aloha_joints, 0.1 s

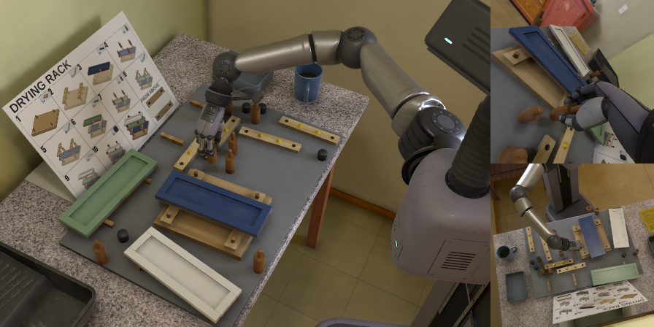R joints 103 65 61 77 -44 -60 -73, 519 -290 103, 0 0 -100, 37 93 0, 17, tips 13 25 104, 20 52 105, 4 56 106, -8 34 51. Torso joints 718. Base. Camera 345 574 1055, 7 -65 -75, -99 -12 1
[1.802, 1.135, 1.073, 1.347, -0.772, -1.041, -1.279, 0.21, 0.013, 0.025, 0.104, 0.020, 0.052, 0.105, 0.004, 0.056, 0.106, -0.008, 0.034, 0.051, 0.718, 0.000, 0.000, 0.000]

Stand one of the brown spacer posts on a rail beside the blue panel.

[1.818, 1.035, 1.100, 1.269, -0.728, -1.097, -1.283, 0.02, 0.014, 0.042, 0.099, 0.019, 0.046, 0.103, 0.004, 0.045, 0.101, -0.008, 0.034, 0.049, 0.718, 0.000, 0.000, 0.000]
